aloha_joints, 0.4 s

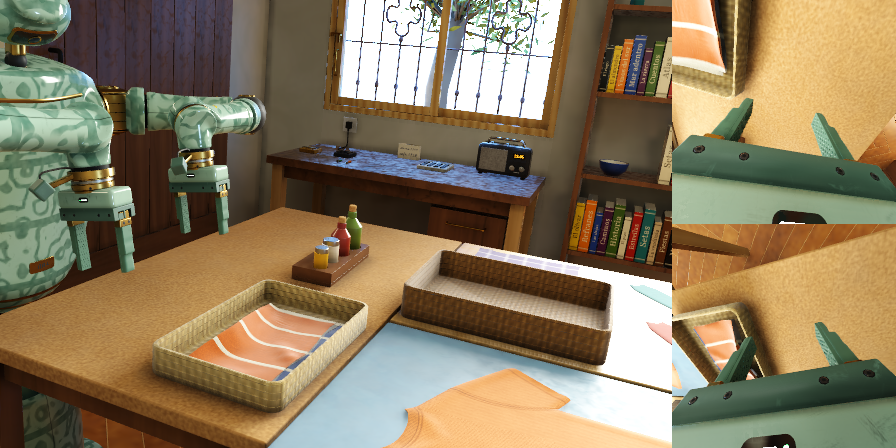R joints 113 38 -98 125 -125 100 -35, 446 -129 147, 18 0 -98, -98 -2 -18, 80. L joints 105 41 -88 126 119 -110 31, 442 141 147, 16 0 -99, -99 -1 -16, 80. Torso joints 235. Base. Camera 1153 -862 505, -38 89 -26, 91 41 8
[1.829, 0.720, -1.543, 2.196, 2.083, -1.924, 0.538, 0.73, 1.980, 0.670, -1.709, 2.174, -2.178, 1.753, -0.619, 0.73, 0.235, 0.000, 0.000, 0.000]

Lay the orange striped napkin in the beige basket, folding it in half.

done
